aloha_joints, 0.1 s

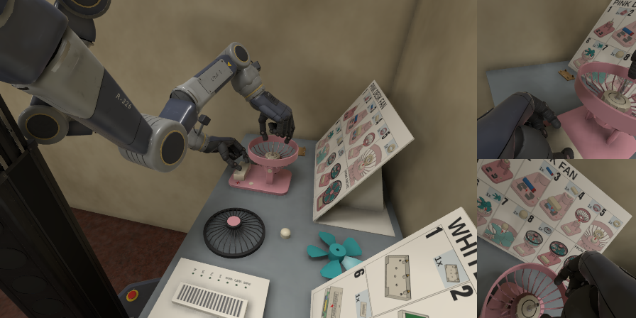R joints -51 42 2 60 -38 -93 78, 495 110 165, 3 4 -100, 83 -55 0, 29, tips 15 16 124, 15 77 125, 6 43 74, -10 40 66, -22 39 60. L joints 20 -28 -10 96 24 -14 26, 409 183 46, 52 -49 -70, -70 -71 -2, 19, tips 19 -24 124, 17 -71 125, 6 -44 73, -9 -40 64, -21 -40 58. Torso joints 684. Base. Camera 263 -472 490, 17 83 -54, 97 -22 -3
[0.357, -0.481, -0.167, 1.673, 0.421, -0.237, 0.459, 0.20, 0.019, -0.024, 0.124, 0.017, -0.071, 0.125, 0.006, -0.044, 0.073, -0.009, -0.040, 0.064, -0.021, -0.040, 0.058, -0.888, 0.731, 0.037, 1.053, -0.662, -1.626, 1.364, 0.30, 0.015, 0.016, 0.124, 0.015, 0.077, 0.125, 0.006, 0.043, 0.074, -0.010, 0.040, 0.066, -0.022, 0.039, 0.060, 0.684, 0.000, 0.000, 0.000]

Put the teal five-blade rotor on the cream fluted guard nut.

[0.367, -0.476, -0.175, 1.653, 0.412, -0.250, 0.461, 0.25, 0.015, -0.020, 0.124, 0.015, -0.073, 0.125, 0.006, -0.044, 0.072, -0.009, -0.040, 0.064, -0.021, -0.040, 0.058, -0.860, 0.682, 0.064, 1.174, -0.687, -1.692, 1.418, 0.31, 0.015, 0.016, 0.124, 0.015, 0.077, 0.126, 0.006, 0.043, 0.074, -0.010, 0.040, 0.066, -0.022, 0.039, 0.060, 0.683, 0.000, 0.000, 0.000]
